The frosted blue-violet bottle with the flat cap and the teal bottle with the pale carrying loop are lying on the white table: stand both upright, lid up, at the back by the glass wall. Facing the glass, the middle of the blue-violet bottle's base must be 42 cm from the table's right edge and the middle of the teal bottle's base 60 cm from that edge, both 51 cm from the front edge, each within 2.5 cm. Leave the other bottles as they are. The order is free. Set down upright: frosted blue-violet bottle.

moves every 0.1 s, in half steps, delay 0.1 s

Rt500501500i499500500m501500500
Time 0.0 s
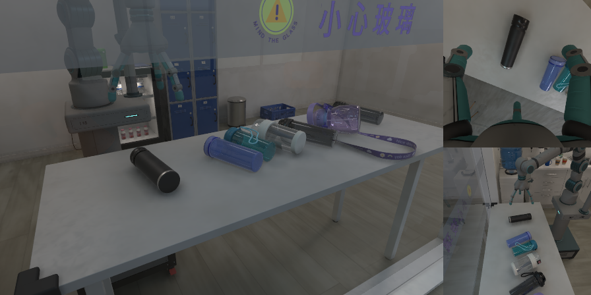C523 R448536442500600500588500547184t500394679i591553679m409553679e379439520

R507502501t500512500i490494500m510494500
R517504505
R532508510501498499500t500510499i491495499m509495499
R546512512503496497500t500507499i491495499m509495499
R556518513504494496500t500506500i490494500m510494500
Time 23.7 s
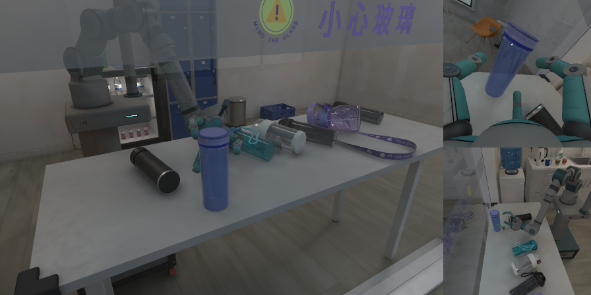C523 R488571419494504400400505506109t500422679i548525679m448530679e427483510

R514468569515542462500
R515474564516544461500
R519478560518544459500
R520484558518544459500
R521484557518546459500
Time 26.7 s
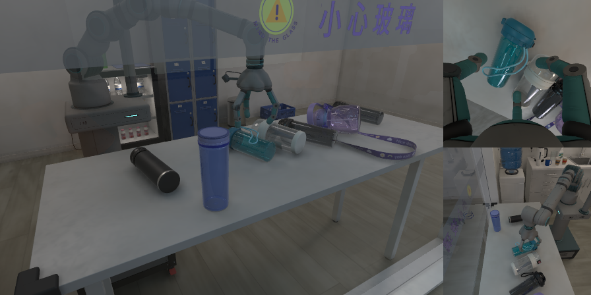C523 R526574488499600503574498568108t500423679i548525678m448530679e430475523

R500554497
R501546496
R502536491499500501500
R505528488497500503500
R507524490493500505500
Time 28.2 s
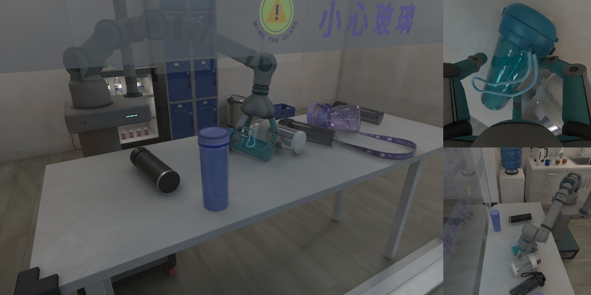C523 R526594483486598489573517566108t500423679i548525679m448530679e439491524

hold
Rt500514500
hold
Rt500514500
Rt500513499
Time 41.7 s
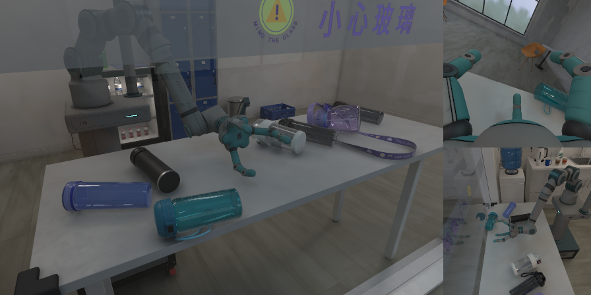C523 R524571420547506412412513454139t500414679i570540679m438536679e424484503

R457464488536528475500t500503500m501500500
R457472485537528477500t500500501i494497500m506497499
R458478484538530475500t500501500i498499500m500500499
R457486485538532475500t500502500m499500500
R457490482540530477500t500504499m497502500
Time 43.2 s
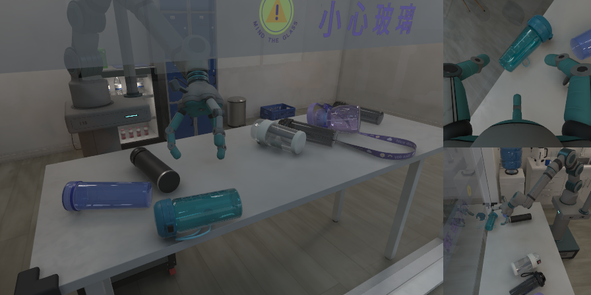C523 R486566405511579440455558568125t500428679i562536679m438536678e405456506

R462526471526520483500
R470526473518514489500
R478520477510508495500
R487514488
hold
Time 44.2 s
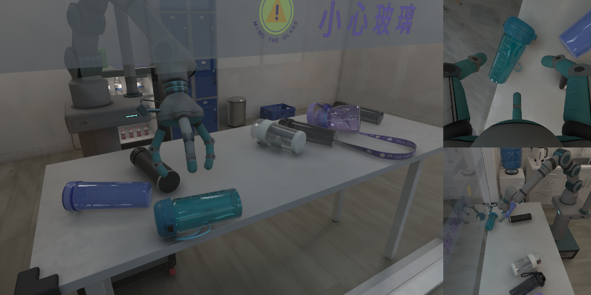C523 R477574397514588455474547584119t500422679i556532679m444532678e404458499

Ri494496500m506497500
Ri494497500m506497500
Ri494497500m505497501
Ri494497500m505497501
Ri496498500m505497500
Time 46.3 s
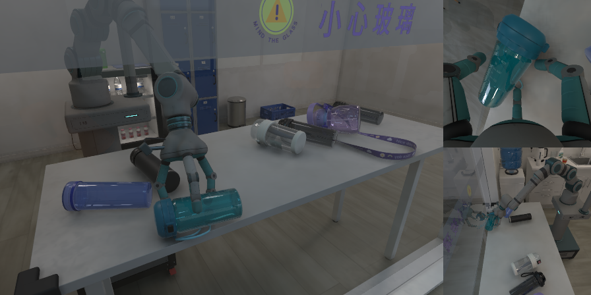C523 R479593386515588454473548584101t500421679i544526679m456526679e411473489

hold
hold
hold
Rt500511500i495497500m504497500
R500500500
Rt500509499i495497500m505497500
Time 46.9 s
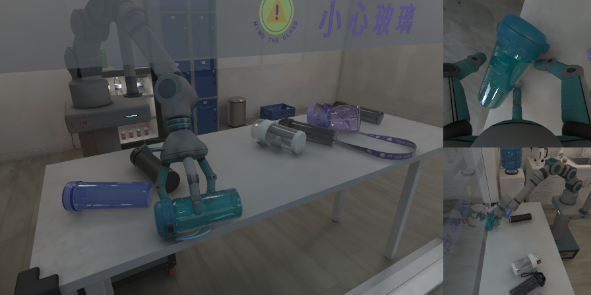C523 R479594386515588454474548583097t500424679i543525679m457525679e411473489

Rt500506499i495497500m505497500
Rt500508499i495497500
Rt500509500i495496500m504497500
Rt500510500i495495499m504496500
Rt500509501i495493499m504495500
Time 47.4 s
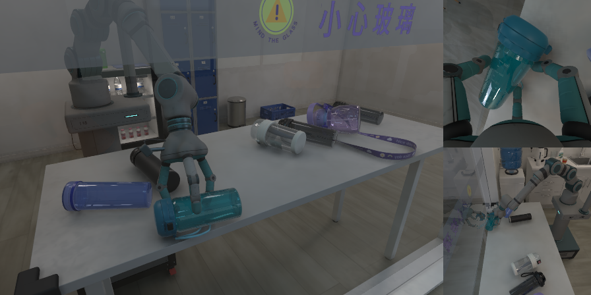C523 R479593386515587454474548583085t500432678i537523680m462523679e411473489

Ri495492497m505494499
Rt500508501i495491498m506492498
hold
hold
R500498500
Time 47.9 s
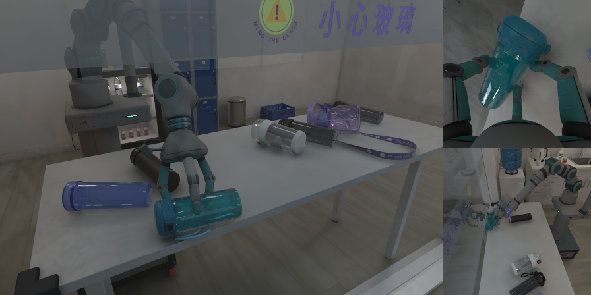C523 R479593386515588454474548583082t500430680i536521679m464521680e411473489

R500496503
R500494508
R499492513
R500494508
hold
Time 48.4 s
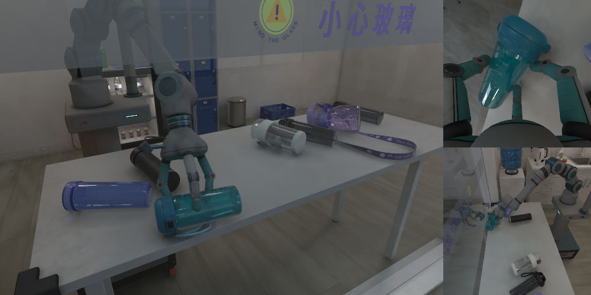C523 R479592388515588454473548583082t500430680i536521680m464521680e411472490

R500498500
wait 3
R502496507
R504492517
R510492525
R511496529
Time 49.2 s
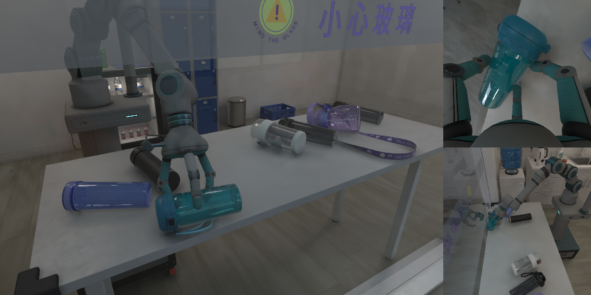C523 R480592390515588454474548584079t500431680i535519679m465520679e411470491

R512500535t500499498i503504500m496502500
R512502535t500497497i502506499m496503499
R513506533i502506500m496504500
R513508530t500499498i501501500m499502500
R508508524t500502500i501499501m501500501
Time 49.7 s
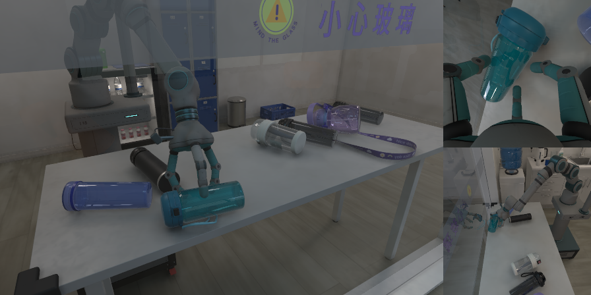C523 R483591398515587454474549583082t500430677i535522678m464521678e411468495

R505510518t500506502
R503512511t500504502i500499500m501499500
Rt500505503
R497512503t500506502
R497512503t500510501
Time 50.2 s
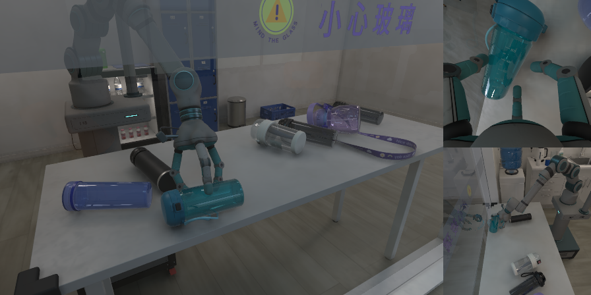C523 R485592402515587453474550583085t500426679i536521679m464521679e412468497

Rt500515499
Rt500515499
Rt500515499
Rt500515498
Rt500515498
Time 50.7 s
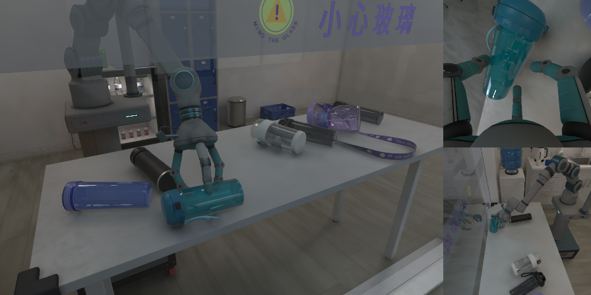C523 R485591402516586452475550583081t500431679i535521679m465521679e411468497

Rt500513499
hold
Rt500502500i505503500m495503500
Rt500489500i506503501m494503501
Rt500488500i506503501m494503501
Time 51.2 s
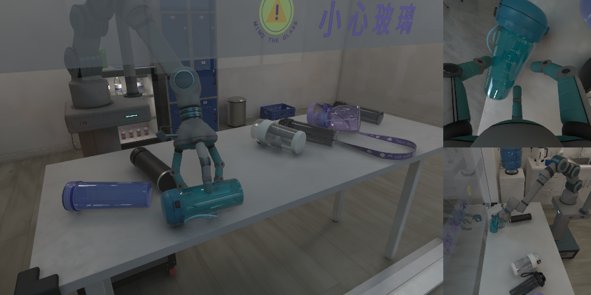C523 R485591401516586452475550583081t500433678i537522679m464521679e411467497

Rt500488499i506503501m494503501
Rt500490499i506503500m495503500
Ri505503500m495503500
Rt500499501i505503499m495503499
Rt500502502i505503500m495503500
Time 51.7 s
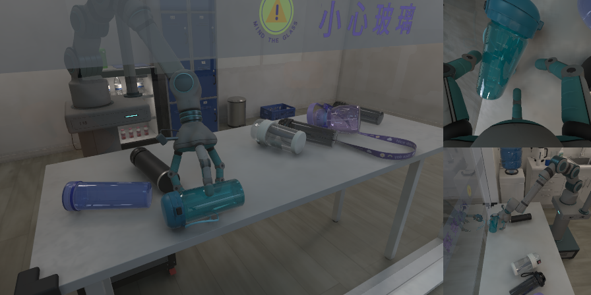C523 R485594402515587454474549583109t500412677i546527680m455526680e412468497

Rt500502502i506503500m495503500
Rt500502502i505503500m494503500
Rt500502502
Rt500501502
Rt500499501
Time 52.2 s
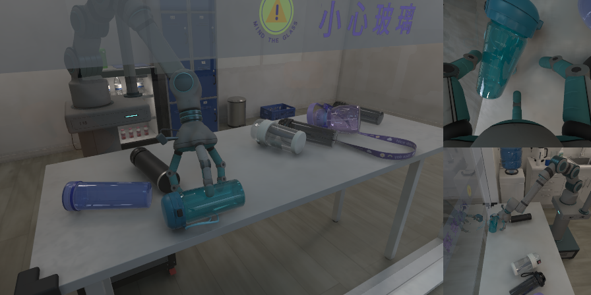C523 R485593402515587454474549583120t500413679i553531679m447530679e412468497

Rt500495500
Rt500491498
Rt500490497
Rt500498499
Rt500503501
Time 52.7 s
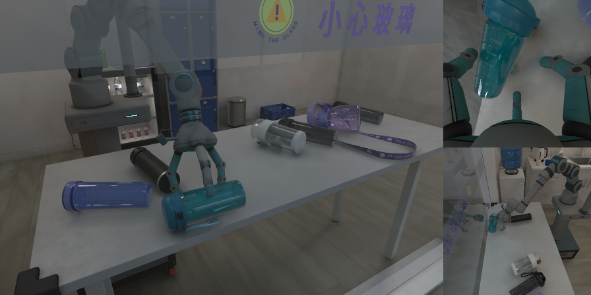C523 R485594402515588454473548583128t500403678i554531679m446531679e412468497

Rt500505501
hold
R500500497
R500500492501498501500
R501500487504496501500
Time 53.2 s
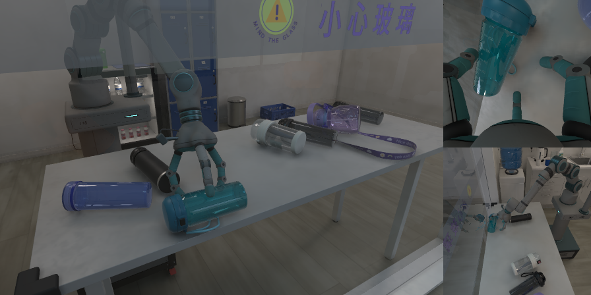C523 R485593402515587454474548583126t500406679i554531679m446531679e412468497

R501500484506494503500t500500501
R502500483506494503500t500499501
R502500480506494503500t500499500
R502498480507494501500t500501500
R500498482507496501500
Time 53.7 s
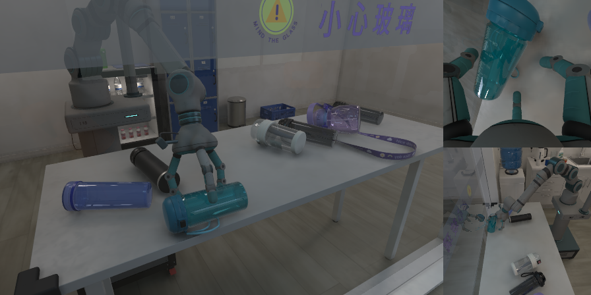C523 R485594398516590459468544584126t500405679i554531679m446531679e413471493

R503498484506496503500t500501500
R504498487504496501500
R501500490504496501500
R500498494501498501500
hold
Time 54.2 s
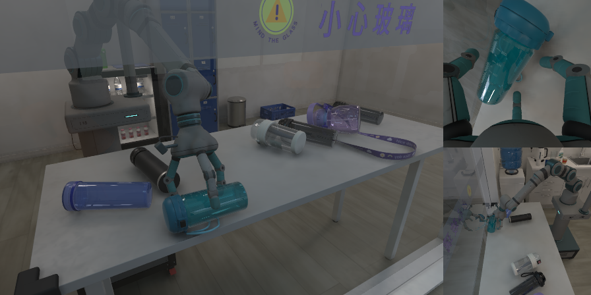C523 R486593394516592465464539585125t500407679i554531679m446531679e414474490

Rt500498499
R500500500
Rt500520500i505503500m496503500
Rt500524500
R500498497t500520500
R501500496t500501500i493496499m506496499
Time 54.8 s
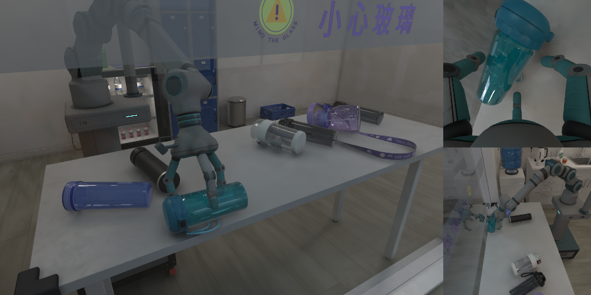C523 R486594394516592464464539585119t500424679i557533679m443533679e415474490

R501500496t500502500i490494499m509495499
R501498496500498500500t500508499i486492498m514492498
R501500496t500505499i506504500m494504500
R501502496
R503500494t500499500i511506501m489506501
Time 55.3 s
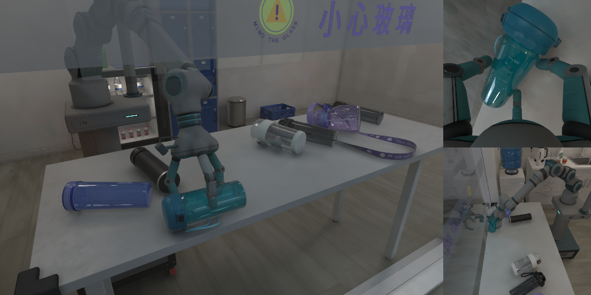C523 R486593392516592465463539584099t500434679i548528678m452528678e415475489

R503498494i504502500m496502500
R503498494501498501500
R503500494
R503500494
R501498496
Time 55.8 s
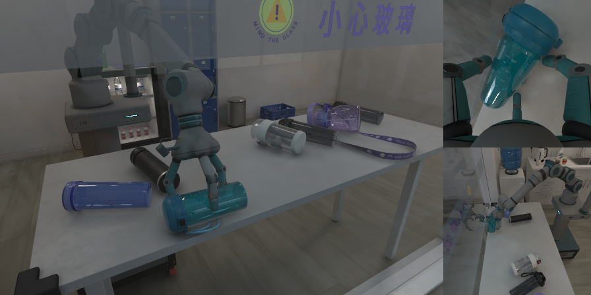C523 R487594391516592465462538584115t500432678i558534679m442534679e415477488

R501498496
hold
hold
hold
R500500500500498500500
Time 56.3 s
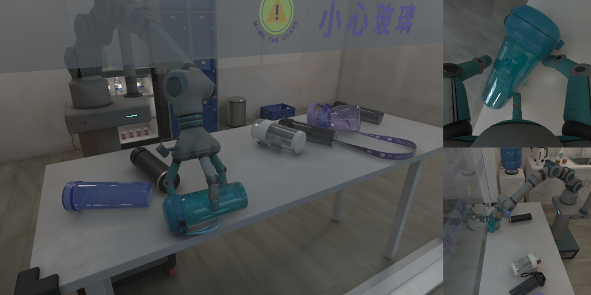C523 R487593390516592465462538584115t500432678i558534679m442534679e416477488

Rt500510500i496498500m504498500
hold
Rt500509500
Rt500509500i498498500
Ri497496500m502497500
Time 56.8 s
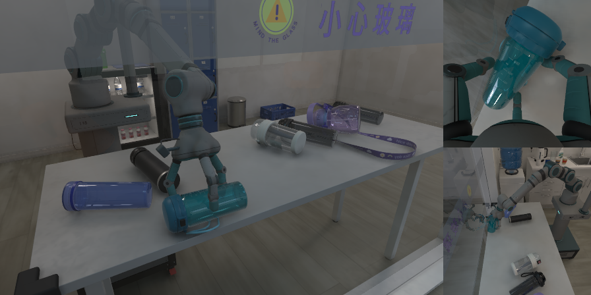C523 R487593390516592465461538584106t500440679i555533679m445533679e415477488

Rt500508500i496494500m503496500
Ri496493500m504494500
Ri496492500m504493500
Ri496492500m503493500
hold
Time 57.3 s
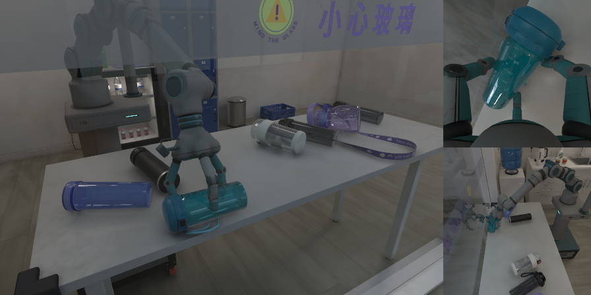C523 R487593390516592465461538584104t500440680i555531679m446531679e415477488

hold
R500492503
R497482506
R498468509
R498458511
R498460514
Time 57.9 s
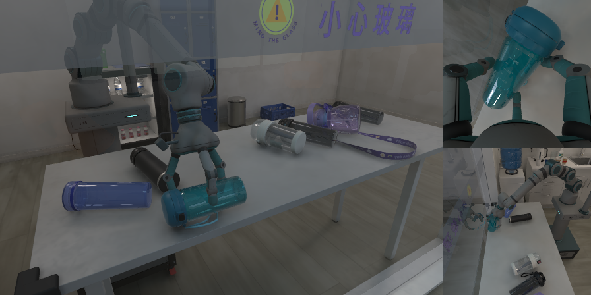C523 R487589392516592465461538584105t500439680i555531679m446531679e414474489

R496468513
R496482507
R499494501
hold
hold
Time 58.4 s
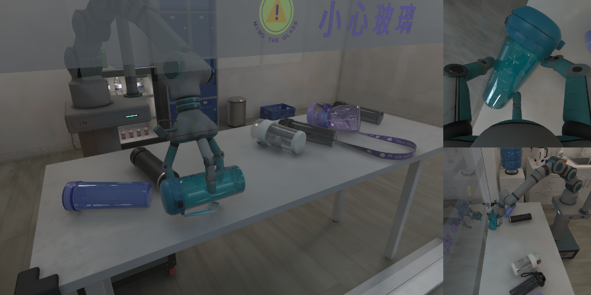C523 R486584394516592466461538584105t500439680i555531679m446531679e412470492

R499486507497496503500
R501474514495492509500
R507464522491486516500
R511464529487480523500
R519466530483474528500
R524470530479470529500
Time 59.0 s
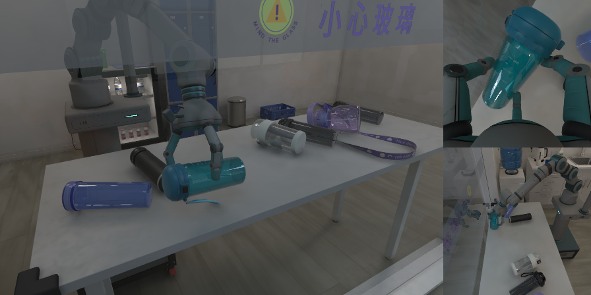C523 R487577398510592461448538577104t500439680i555531679m445531679e412466496

R526476531476470530500
R527480530473470527500
R530484527472470526500
R528490525472470526500
R530492527469468523500
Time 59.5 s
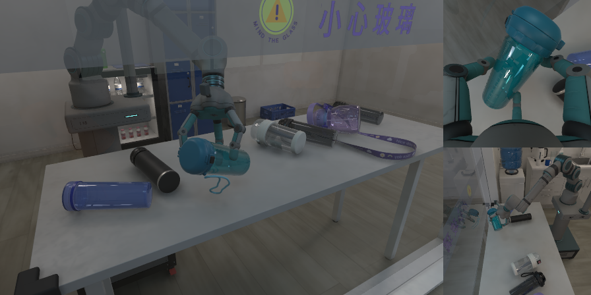C523 R494570406500581442420534548104t500439680i555531679m445531679e416465504

R531494525467468522500
R531498525467468519500
R531500522464468516500
R532502524464468513500e509504502
R532504521464468513500
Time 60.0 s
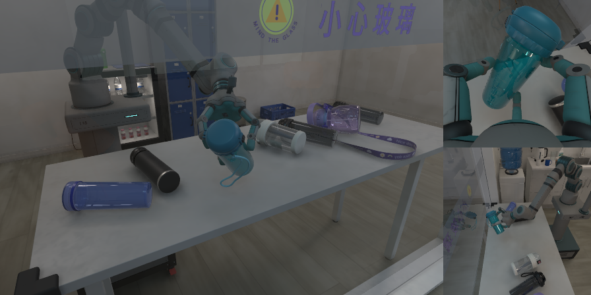C523 R504568413508557418403524508104t500439680i555531679m445531679e418466509

R534506519464468510500
R534508519462468506500
R534510519462468503500
R533514517462468503500
R536518514462468501500
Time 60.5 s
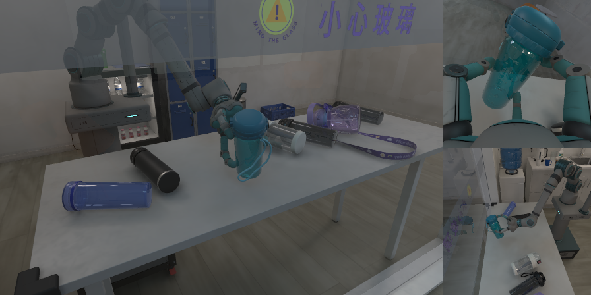C523 R513569418528530409404514476104t500439680i555531679m445531679e421471508

R537524512463470499500
R537526509467474498500
R533528505473478497500
R528530501483486498500
R521528497494494497500
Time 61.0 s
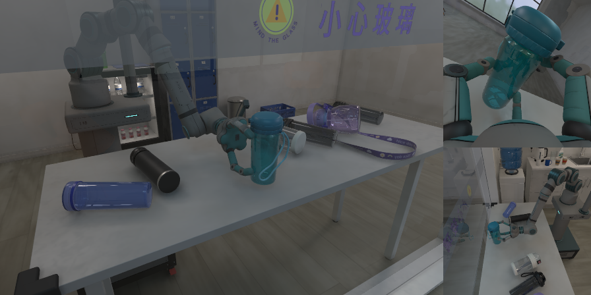C523 R524575422551502414414502449104t500439680i555531679m445531679e426487500

R511514497
hold
R499498499
Ri502505500m499504500
R499502499
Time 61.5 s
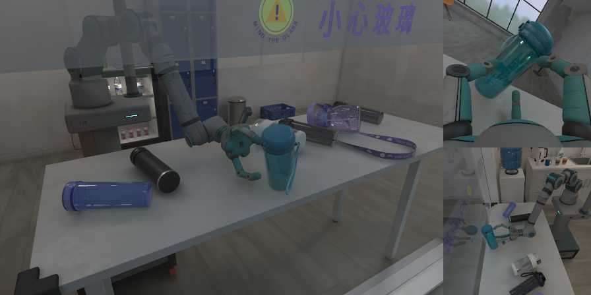C523 R527579422553499415415502447092t500447679i551525679m448526679e428492499

Ri503505500
hold
Rt500501500
hold
hold
